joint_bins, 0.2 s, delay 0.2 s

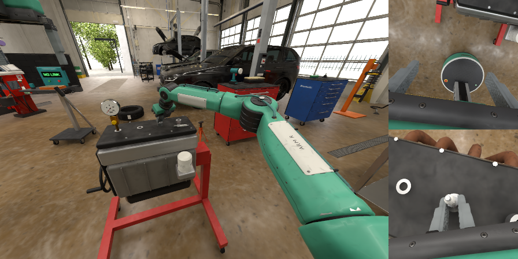R joints 107 16 -101 59 97 -59 17, 845 -58 38, 51 26 -82, 45 -89 0, 16. L joints 148 16 -136 50 145 -111 21, 616 236 335, 0 0 -100, 0 -100 0, 110. Torso joints 447. Camera 145 -28 335, 84 -28 -47, -32 -95 0

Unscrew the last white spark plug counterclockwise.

118 116 148 90 150 101 49 0 128 128 128 128 128 128 128 255 129
